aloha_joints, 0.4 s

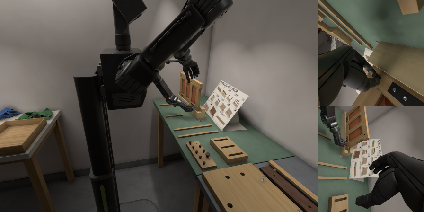R joints 137 19 -113 131 70 -49 68, 395 44 424, 28 -11 -95, 60 79 9, 63, tips 13 2 104, 18 77 105, 3 77 105, -11 77 102, -23 78 90. L joints 61 52 -124 56 -120 -48 99, 589 382 88, 100 -2 -6, 4 91 42, 3, tips 13 -28 104, 13 -48 105, 5 -38 53, -9 -36 47, -18 -35 43. Torso joints 925. Base. Camera 32 -768 640, 21 90 -39, 97 -23 0
[1.070, 0.901, -2.162, 0.977, -2.095, -0.832, 1.720, 0.03, 0.013, -0.028, 0.104, 0.013, -0.048, 0.105, 0.005, -0.038, 0.053, -0.009, -0.036, 0.047, -0.018, -0.035, 0.043, 2.394, 0.336, -1.976, 2.283, 1.224, -0.853, 1.193, 0.78, 0.013, 0.002, 0.104, 0.018, 0.077, 0.105, 0.003, 0.077, 0.105, -0.011, 0.077, 0.102, -0.023, 0.078, 0.090, 0.925, 0.000, 0.000, 0.000]

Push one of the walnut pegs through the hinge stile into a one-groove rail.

[1.070, 0.875, -2.164, 0.932, -2.098, -0.835, 1.751, 0.00, 0.014, -0.039, 0.100, 0.015, -0.036, 0.101, 0.005, -0.038, 0.053, -0.009, -0.035, 0.047, -0.018, -0.035, 0.043, 2.394, 0.336, -1.976, 2.283, 1.225, -0.853, 1.192, 0.78, 0.013, 0.001, 0.104, 0.018, 0.077, 0.105, 0.003, 0.077, 0.105, -0.011, 0.077, 0.102, -0.023, 0.078, 0.090, 0.925, 0.000, 0.000, 0.000]
